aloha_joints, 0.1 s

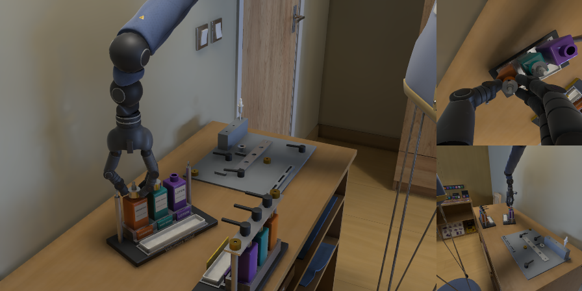R joints 95 17 -124 80 -59 10 -31, 862 -86 162, 0 0 -100, -100 -10 0, 24, tips 0 -24 177, 15 21 179, -15 22 179. Torso joints 882. Base. Camera 705 1090 841, -5 -90 -43, -100 5 1
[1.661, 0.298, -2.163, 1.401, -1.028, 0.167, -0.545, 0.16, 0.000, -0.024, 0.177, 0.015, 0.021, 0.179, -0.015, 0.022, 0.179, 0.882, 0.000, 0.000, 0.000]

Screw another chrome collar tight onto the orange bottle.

[1.650, 0.305, -2.144, 1.396, -1.043, 0.158, -0.469, 0.06, 0.000, -0.021, 0.176, 0.015, 0.019, 0.178, -0.015, 0.020, 0.178, 0.881, 0.000, 0.000, 0.000]
